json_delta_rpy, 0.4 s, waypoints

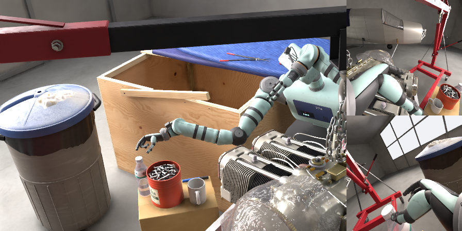R 794 -548 786, 93 17 -33, 17 -98 0, 32, tips 12 9 104, 13 70 105, 5 37 62. L 558 1 1107, 24 -66 -71, -94 -35 0, 81, tips 13 10 103, 18 -89 104, 3 -89 105. Camera 1861 781 1873, -61 -63 -48, -66 74 -13

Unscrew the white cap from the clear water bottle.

{"right": {"position": {"x": 2.5, "y": -0.7, "z": -9.3}, "grip": 0.40, "thumb": {"thumb_x": 0.1, "thumb_y": -0.6, "thumb_z": 0.0}, "index": {"index_x": 0.0, "index_y": 0.4, "index_z": 0.0}, "middle": {"middle_x": 0.0, "middle_y": 0.0, "middle_z": 0.1}}, "left": {"position": {"x": 0.1, "y": 0.1, "z": -0.3}, "thumb": {"thumb_x": 0.0, "thumb_y": -0.1, "thumb_z": 0.0}}}
